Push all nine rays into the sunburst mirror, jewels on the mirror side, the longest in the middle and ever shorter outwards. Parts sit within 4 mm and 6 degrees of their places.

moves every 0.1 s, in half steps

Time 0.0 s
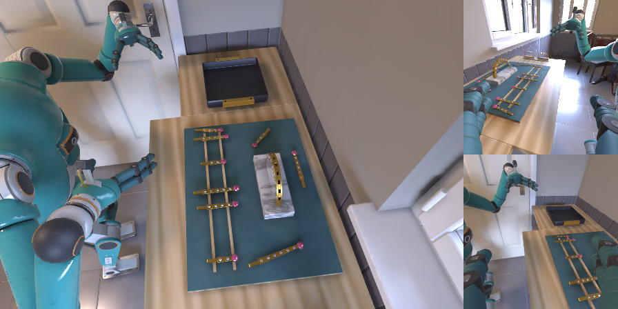C554 R435639347511539592599488493126t500425646i512574647m488574647e401682270 L422649458539522411408504460126t500575645i512426647m488426647e360700510

hold
B502498502
B507493506
B514486512
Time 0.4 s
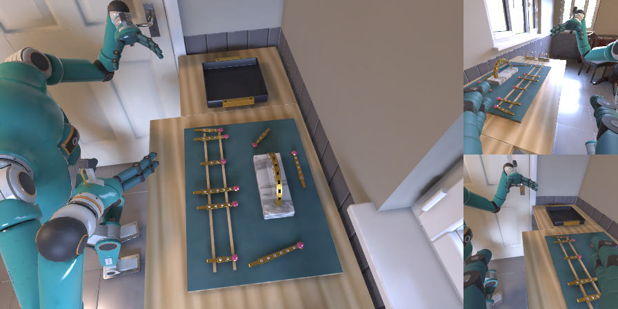C554 R437638347510539592599488494126t500425646i512574647m488574647e403682270 L423649458541522411409504459126t500575645i512426647m488426647e361700509

B520479517
B525474521
B529470524
B531468526
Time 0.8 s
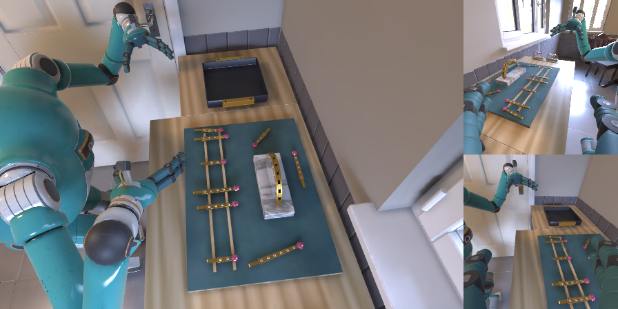C554 R455639346504539592599488501126t500425646i512574647m488574647e424682267 L433649455547522414412504453126t500575645i512426647m488426647e366700503

B531469527
B529470525
B526473522
B521478519
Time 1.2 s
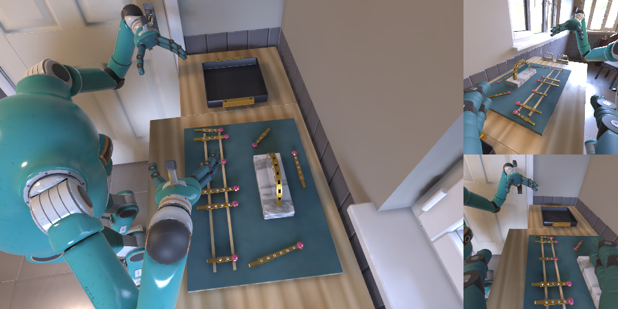C554 R474639346497539592599489508126t500425646i512574647m488574647e449682266 L444649454553522418415504447126t500575645i512426647m488426647e374700497

B516484514
B509491508
B503497503
hold
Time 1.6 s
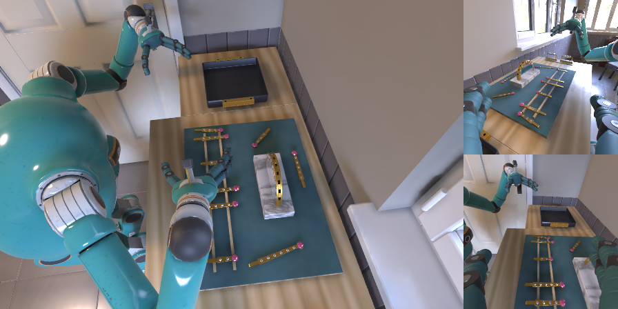C554 R479639347494539592599489511126t500425646i512574647m488574647e459682266 L446649454554522419417504445126t500575645i512426647m488426647e377700494

hold
hold
hold
R503502497t500506500i500494500m500494500
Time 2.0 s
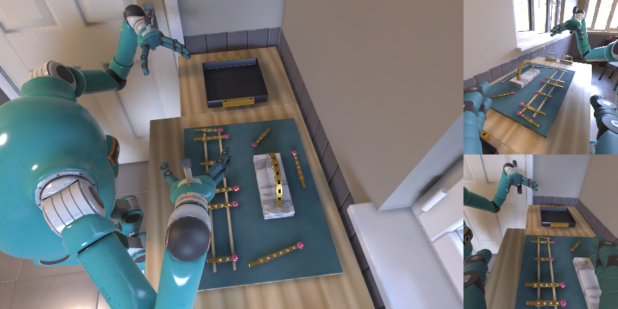C554 R479639347495539592599488511126t500425646i512573647m488573647e458682266 L446649454554522419417504445126t500575645i512426647m488426647e376700495

R504502494t500512500i500488500m500488500
Rt500511500i500489500m500489500
Rt500509499i500490499m500490499
Rt500507500i500489500m500489500
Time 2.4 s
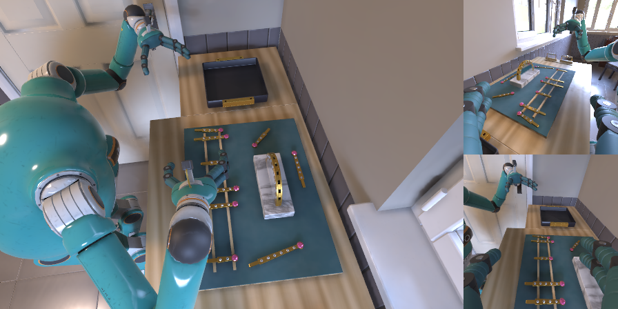C554 R480639346495539592599489511105t500438646i512560647m488560647e458682266 L446649454554522419417504445126t500575645i512426647m488426647e376700494

Rt500506500i500489500m500489500
Rt500506500i500488500m500488500
Rt500507500i500489500m500489500
R498498501t500507500i500489500m500489500
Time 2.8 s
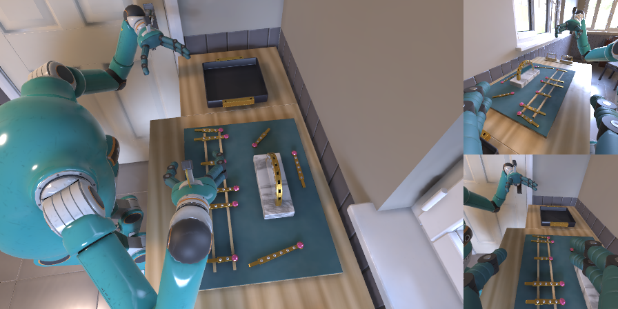C554 R480639346495539592599489511080t500447646i512544647m488544647e458682266 L446649454554522419417504445126t500575645i512426647m488426647e376700494

R495496504503498501500t500508500i500488500m500488500
R493492509505496502500t500509500i500488500m500488500e500498500
R488490515506494506500t500509500i500495500m500495500e499496496
R483486519510490509500t500509500i500495500m500495500e499494496
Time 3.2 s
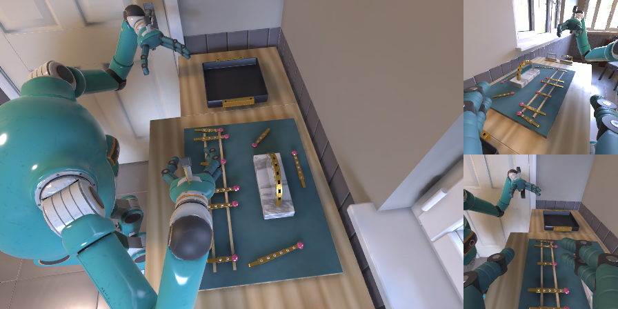C554 R477637349490535593599491514059t500458646i512534647m488534647e458681266 L446650454554522419417504445126t500575645i512426647m488426647e376700494

R478482521512488510500t500511500e499496498
R475476524514488514500t500502499i500496499m500496499e501494497
R473472527517488517500t500502500i500499500m500499500e501494496
R472468527520486520500t500502500i500499500m500499500e499494496
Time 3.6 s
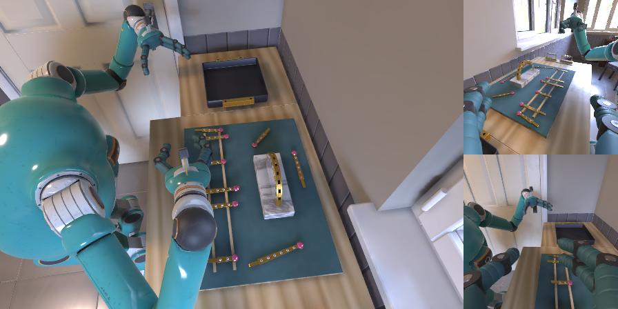C554 R471631355478522595597500523050t500463646i512531647m488531647e459680265 L446650454554522419417503445126t500575645i512426647m488426647e376700494

R472464527520486527500t500508499i500495499m500495499e499494496
R473458527522486530500t500501500i500500499m500500499e501492496
R478454527523486534500t500502500i500502500m500502500e501492496
R484452527523488541500e501492497
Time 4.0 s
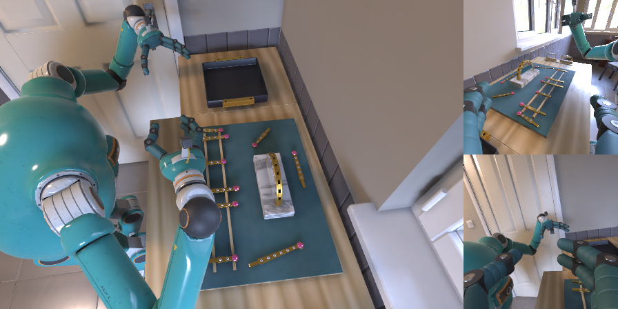C554 R466621361465499594592519535045t500467645i512530646m488530646e459678264 L446649454554522419417504445126t500575645i512426647m488426647e376700495

R494452525523490547500t500501500e498490494
R506452523524494553500e495490493
R522454524521498558500e498490494
R537464527516500562500e501488496
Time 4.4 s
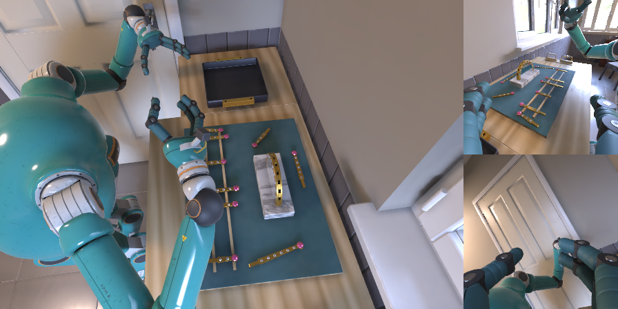C554 R468610366468469590576549544046t500468645i512531646m488531646e458675263 L446650454554522419417504445126t500575645i512426647m488426647e376700494

R553474528514502567500e501488496
R566482525512504579500e498490494
R573482514509500595500e496494495
R567470497511488607500
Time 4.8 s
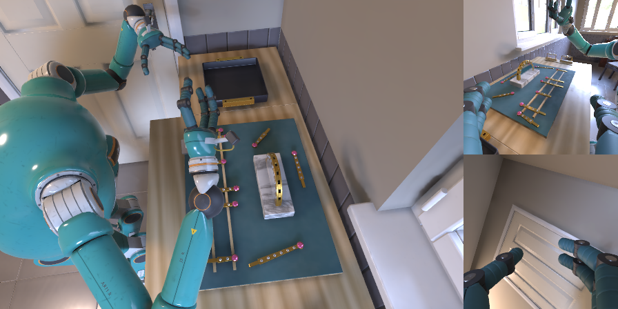C554 R482605370491451587540578548046t500468645i512531646m488531646e459672262 L446649454554522419417504445126t500575645i512426647m488426647e376700495

R556464484515476607500
R550468480519470606500
R546476481521468605500
R543488484523466604500
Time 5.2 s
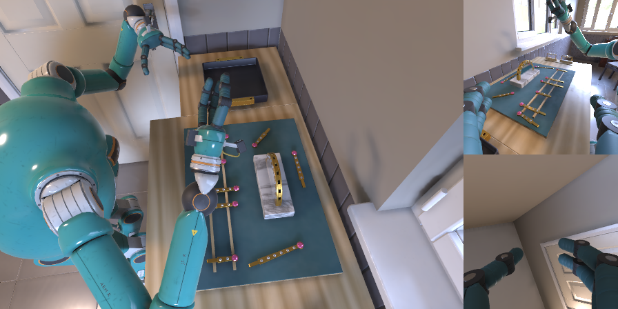C554 R495598366521444580453566558046t500468645i512531646m488531646e458672262 L446649454554522419417504445126t500575645i512426647m488426647e376700494

R539500490522464607500
R533516514515466605500
R517532553492478584500
R500548583465494551500e545440518
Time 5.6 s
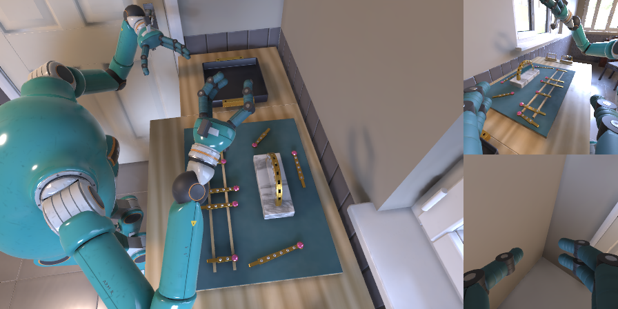C554 R501603373539464585413516547046t500468645i512531646m488531646e462670264 L446649454554522419417504445126t500575645i512426647m488426647e376700494

R495558580449504529500e547432523
R508566557444508520500e535428521
R525570534440512517500e527430516
R533574514440512515500e517430513
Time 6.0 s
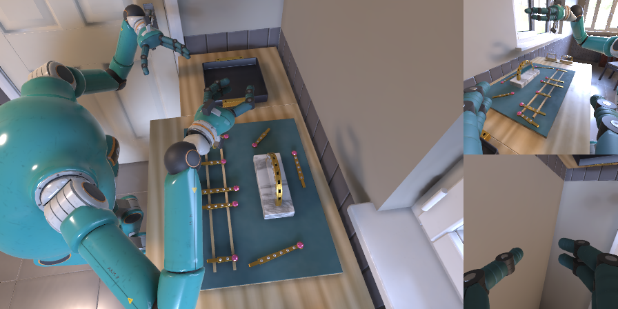C554 R504619385547508588413522545046t500468645i512531646m488531646e471655269 L446649454554522419417504445126t500575645i512426647m488426647e376700495

R530574495437508514500e512438509
R520572480437504514500e509442512
R510564469440502515500e505444509
R501552457444500516500e498446505 Le497498499
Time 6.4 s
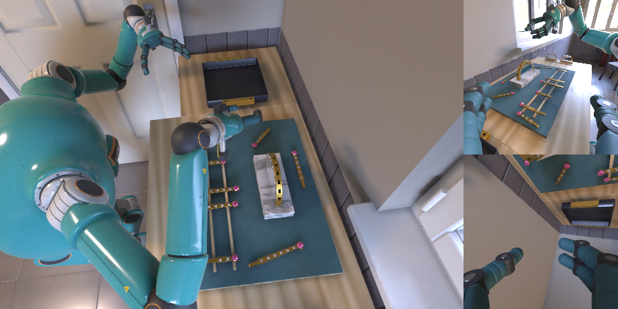C554 R508635379546551572411531535046t500468645i512531646m488531646e472642271 L446649454554522419417504445126t500575645i512426647m488426647e376700494

R494544447447496517500e492448501
R485538442451494518500e491460499
R478524438456492518500e491466499
R475516437460490519500e489466498
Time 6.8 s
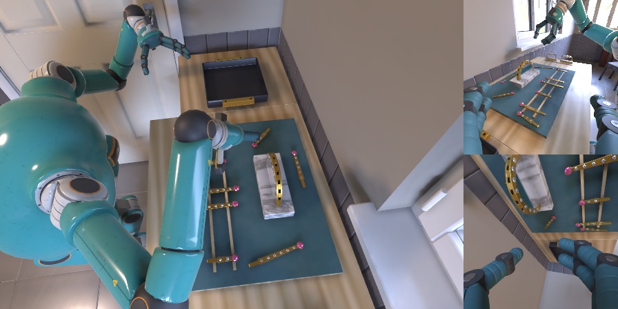C554 R504643365534579551406528519046t500468645i512531646m488531646e470632271 L446649454554522419417504445126t500575645i512426647m488426647e376700495

R471510436464488519500e486468497
R469504439469488520500e486472497
R469500443473488518500e488480496
R468496448476486517500e488482496
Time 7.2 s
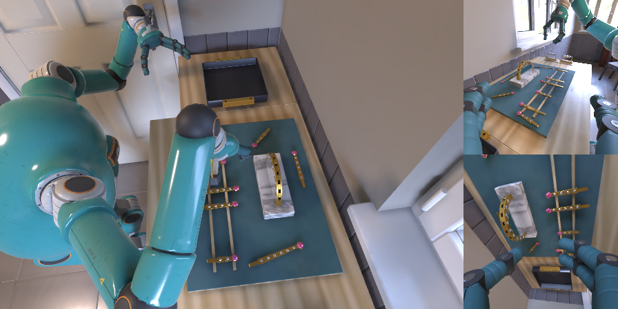C554 R497644352518592534402517504046t500468645i512531646m488531646e466626270 L446650454554522419417504445126t500575645i512426647m488426647e376700494

R470492451481486518500e487484494
R470492458485488516500e490488495
R474492463488490513500e489492493
R478492468490490512500e492494496
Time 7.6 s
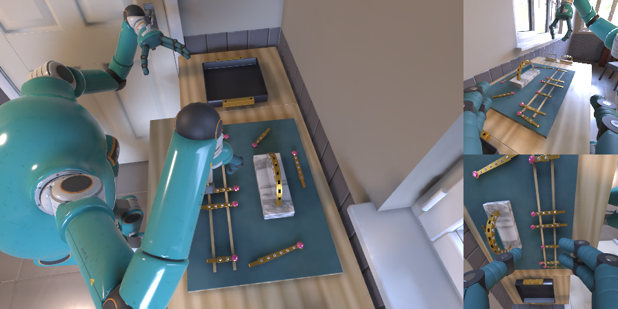C554 R490643342504597525400506494046t500468645i512531646m488531646e463623268 L446649454554522419417504445126t500575645i512426647m488426647e376700494

R482492475491492510500e495496498
R487492481494494506500
R489494487498496505500
R495498491
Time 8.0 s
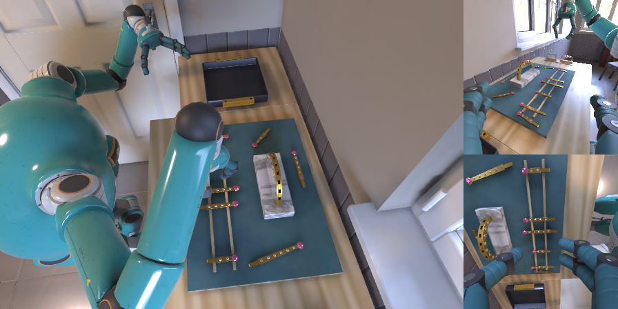C554 R487641338498598521401501490046t500468645i512531646m488531646e462622267 L446649454554522419417504445126t500575645i512426647m488426647e376700495

R499500498499500503500
hold
hold
R500500500
R503502501
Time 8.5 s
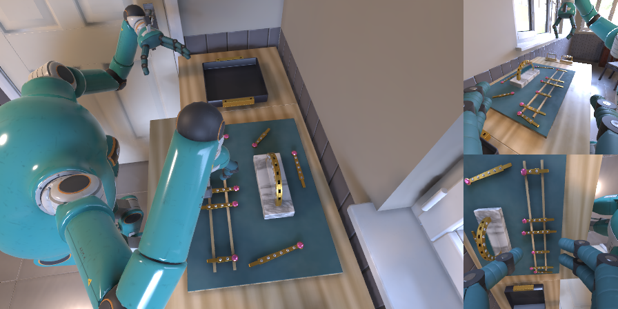C554 R487641338497598521401500490046t500468645i512531646m488531646e462622268 L446649454554522419417504445126t500575645i512426647m488426647e376700495

R518508508
R537514519
R555522529
R567526533
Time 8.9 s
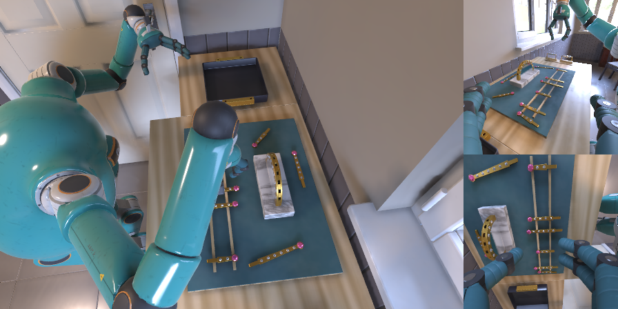C554 R494644342497598521401499490046t500468645i512531646m488531646e468625272 L446649454554522419417504445126t500575645i512426647m488426647e376700495

R575530537499498498500
R578532538
R578534538
R576536539
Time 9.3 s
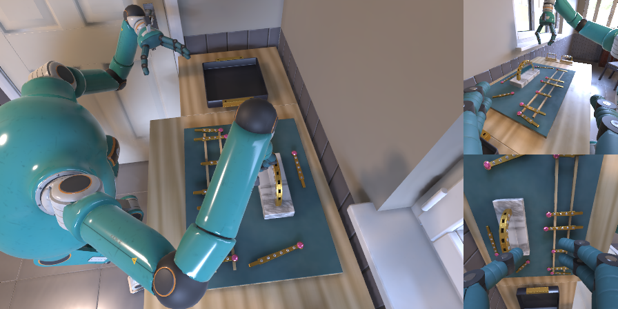C554 R511651350497598520401499489046t500468645i512531646m488531646e479631283 L446649454554522419417504445126t500575645i512426647m488426647e376700495

R573540537e531518544
R572544535
R562546531
R549550525
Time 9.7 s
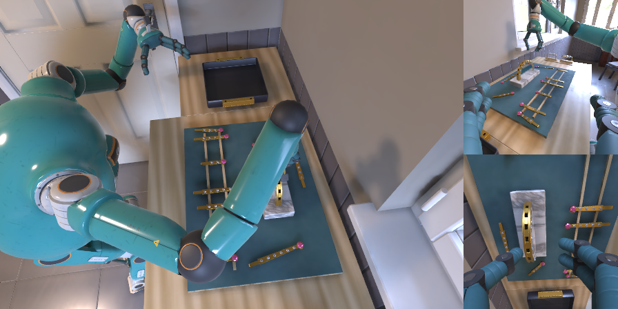C554 R527661358497598520401499489046t500468645i512531646m488531646e486635293 L446649454554522419417504445126t500575645i512426647m488426647e376700494

R533544516
R518538508
R505522502
hold
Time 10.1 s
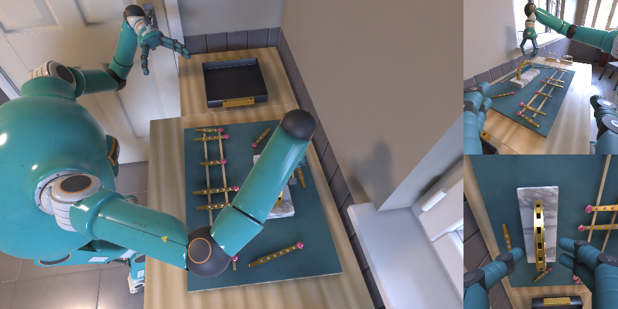C554 R531669360497598520401500489046t500468645i512531646m488531646e488639296 L446649454554522419417504445126t500575645i512426647m488426647e376700494

hold
R500500500
hold
R500508500t500505500i500495500m500495500
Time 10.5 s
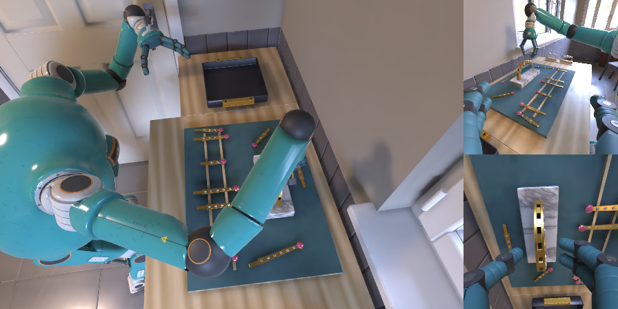C554 R532669360498598520401500489045t500468645i512531646m488531646e488639295 L446649454554522419417504445126t500575645i512426647m488426647e376700494

R503520501
R503534501t500505500
R501546504t500501500i500499500m500499500
R500552506t500506498i500496499m500496499
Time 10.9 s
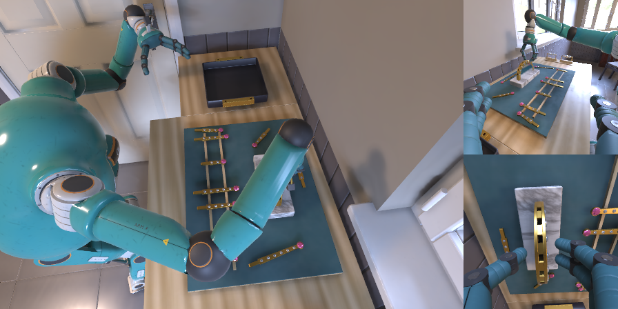C554 R532677361498598520401500489036t500473645i512526646m488526646e488642294 L446649454554522419417504445126t500575645i512426647m488426647e376700494

R500554511502502499500t500502500i500497500m500497500
R500548511t500505499i500497500m500497500
R498534507500500500500t500499501i500500501m500500501e499506496
R499518503
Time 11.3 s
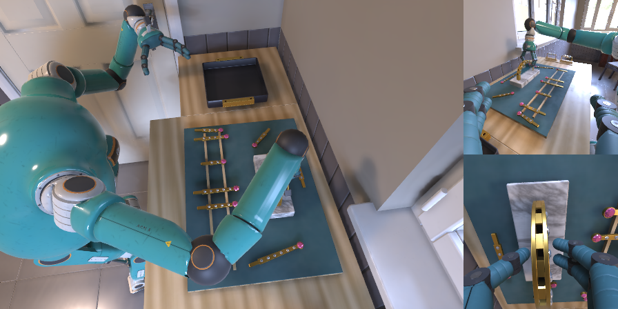C554 R532687363498598521401500489030t500477645i512524647m488524647e487645294 L446650454554522419417504445126t500575645i512426647m488426647e376700495

hold
R500500500
Rt500504500i500495500m500495500
Rt500505500
Rt500505500i500494500m500494500
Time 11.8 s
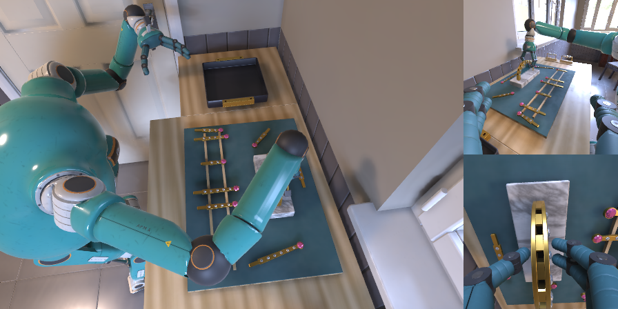C554 R532687363498598521401500489025t500478645i512521647m488521647e487645294 L446649454554522419417504445126t500575645i512426647m488426647e376700495

Rt500505500i500494500m500494500
Rt500505500i500494500m500494500
Rt500505500i500494500m500494500
Rt500505500i500494500m500494500
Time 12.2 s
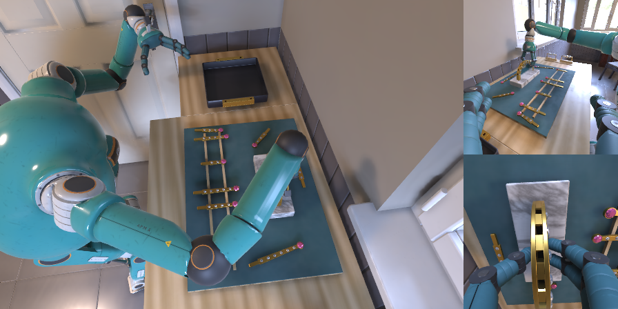C554 R532687363498598521401500489014t500484646i512515647m488515647e487645294 L446649454554522419417504445126t500575645i512426647m488426647e376700495

Rt500505498i500495498m500495498
Rt500516492i500487494m500487494
Rt500526486i500480490m500480490
Rt500528484i500478489m500478489
R501498502i500478489m500478489
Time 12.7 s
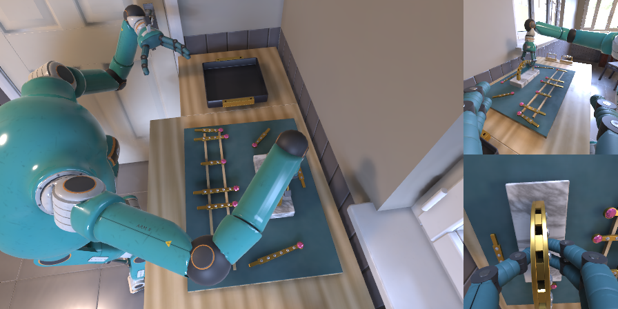C554 R532687363498598521401500489010t500486645i512513646m488513646e487645294 L446649454554522419417504445126t500575645i512426647m488426647e376700495

R501494502497500499500
R499492504496500499500
R500490506496500499500
R499486509495500498500
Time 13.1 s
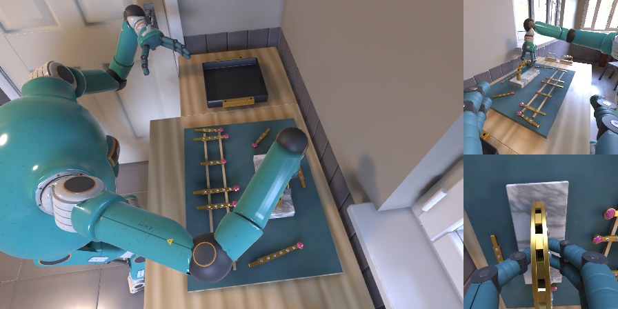C554 R532687363498598517401500489010t500486645i512513646m488513646e488645295 L446649454554522419417504445126t500575645i512426647m488426647e376700495

R499484509495500498500
R499482509496500499500
R499480509496500499500
R498482507497500497500
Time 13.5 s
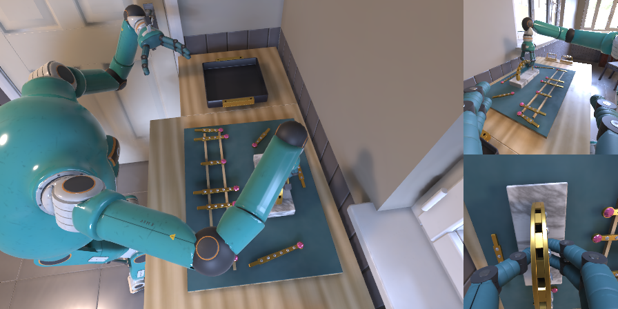C554 R532686364498599513401499489010t500486645i512513646m488513646e489645298 L446649454554522419417504445126t500575645i512426647m488426647e376700495

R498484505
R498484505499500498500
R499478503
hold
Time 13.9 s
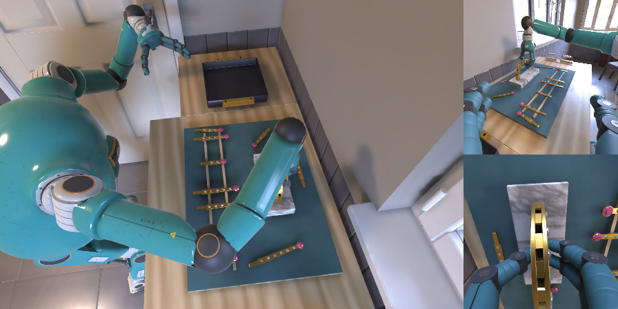C554 R532684365499599512401500489010t500486645i512513646m488513646e490644299 L446649454554522419417504445126t500575645i512426647m488426647e376700495

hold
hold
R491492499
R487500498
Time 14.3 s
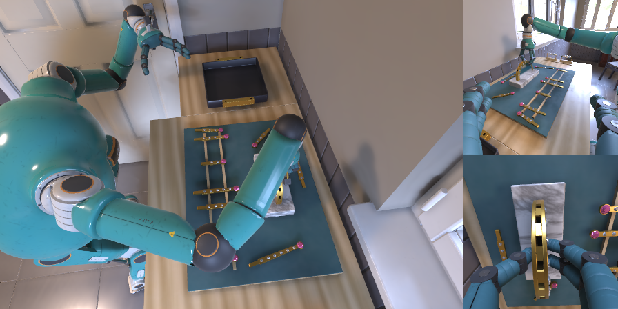C554 R532682365500599513401501490010t500485645i512513646m488513646e489643299 L446649454554522419417504445126t500575645i512426647m488426647e376700495

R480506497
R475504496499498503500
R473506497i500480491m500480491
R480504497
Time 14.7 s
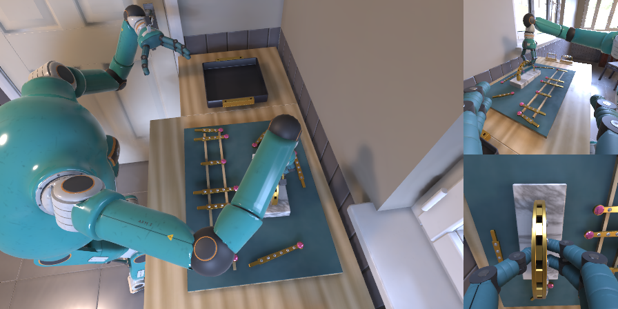C554 R529682364500599513401501489010t500484645i512512646m488511646e489643297 L446650454554522419417504445126t500575645i512426647m488426647e376700495

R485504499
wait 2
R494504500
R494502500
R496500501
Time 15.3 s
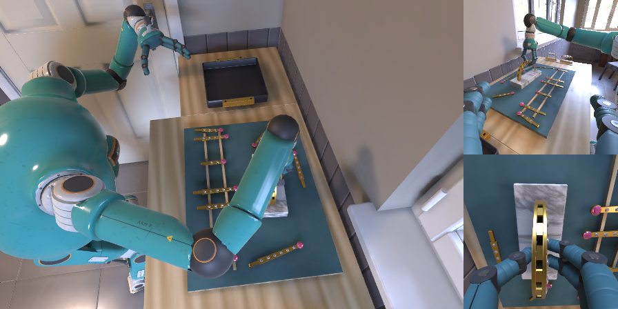C554 R528682364500599512401501490010t500484645i512513646m488511646e489643296 L446650454554522419417504445126t500575645i512426647m488426647e376700495

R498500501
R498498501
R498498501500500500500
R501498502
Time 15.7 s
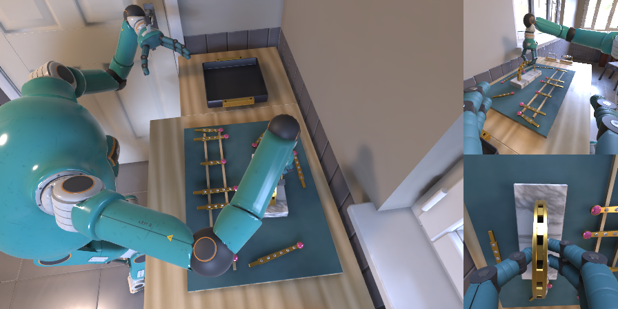C554 R528682364499599512401501490010t500485645i512513646m488512646e489643297 L446649454554522419417504445126t500575645i512426647m488426647e376700495

hold
hold
hold
R501506502t500520491i500487495m500487495
Rt500507499i500500501m500502502
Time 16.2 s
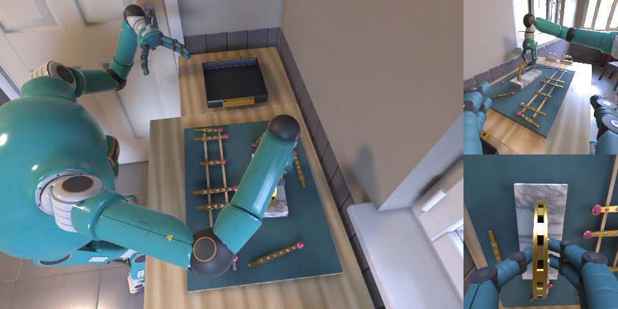C554 R528682364499599513401501490011t500485645i512514647m488512646e489643297 L446649454554522419417504445126t500575645i512426647m488426647e376700495

Rt500476507i500521505m500523505
Rt500453505i500550503m500551503
Rt500446499i500553499m500553499
Ri500537495
